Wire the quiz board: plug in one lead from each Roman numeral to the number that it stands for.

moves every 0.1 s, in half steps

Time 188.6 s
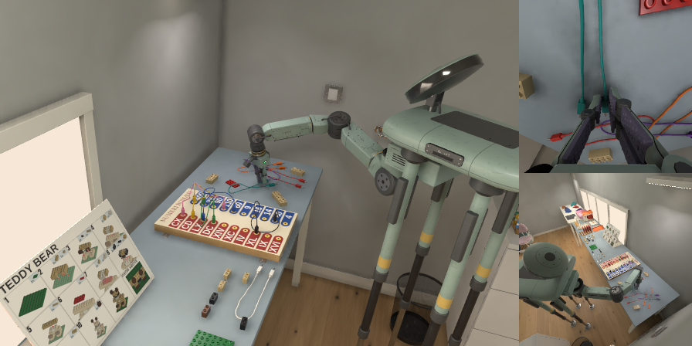C528 R522738681520597516438500579011e598663676

R500486500498500501500
R500470500497498503500
R501450496490498509500
R500432487482496516500
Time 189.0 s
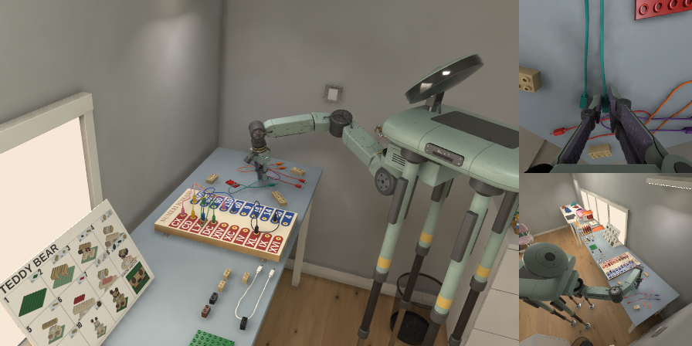C528 R522732681517598513438500578011e601661677

R497418476475494520500
R494414462472494523500
R488410447470494526500
R485414433468494527500
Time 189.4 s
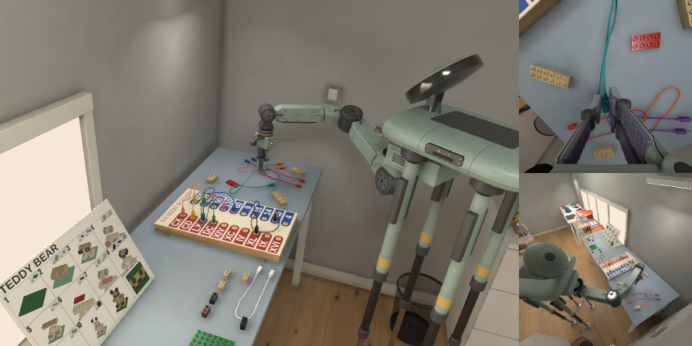C528 R520714673499600495434504575011e611656680

R481422420468492527500
R480434414470492526500
R480452410470494526500
R480470410468494527500
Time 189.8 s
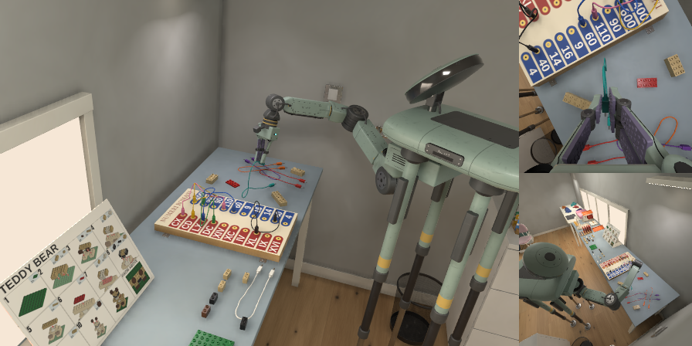C528 R516699656481595474429506570011e616657683

R478488410468492527500
R477498413468492527500
R478504408468494527500
R478506408468494527500
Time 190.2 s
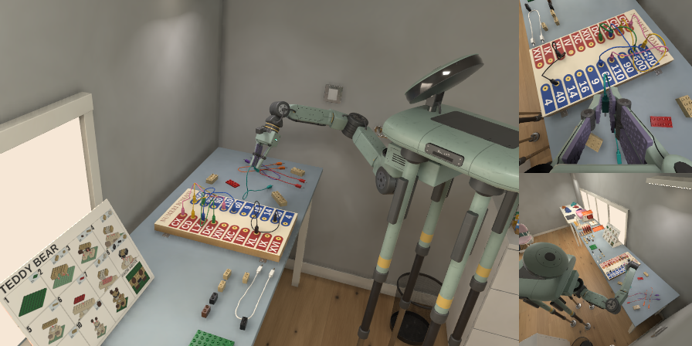C528 R512698637466581453424506565011e618668686

R478506408468494527500
R476508411468492527500
R478518417468492527500
R481530424471494528500
